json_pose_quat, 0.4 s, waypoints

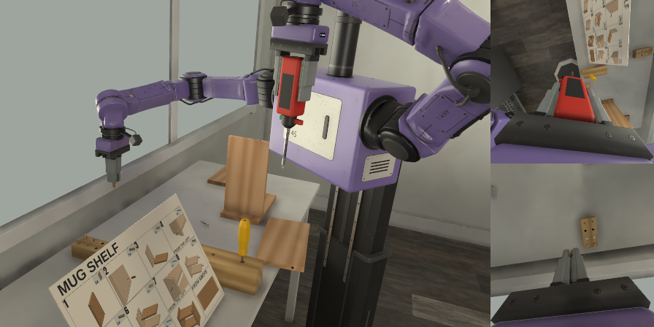R 528 -361 993, 1 0 -100, 76 64 1, 6. L 318 150 1332, 1 -1 -100, 27 -96 1, 46. Base. Camera 802 750 1458, -51 -79 -34, -85 52 7
{"right": {"position": [0.528, -0.361, 0.993], "rotation": [0.005, 0.422, 0.907, 0.005], "gripper": 0.006}, "left": {"position": [0.318, 0.150, 1.332], "rotation": [0.007, 0.991, 0.136, 0.004], "gripper": 0.046}, "base": [0.000, 0.000, 0.000]}

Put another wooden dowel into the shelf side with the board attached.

{"right": {"position": [0.499, -0.380, 1.041], "rotation": [0.000, 0.423, 0.906, 0.003], "gripper": 0.000}, "left": {"position": [0.318, 0.150, 1.333], "rotation": [0.007, 0.991, 0.136, 0.005], "gripper": 0.036}}
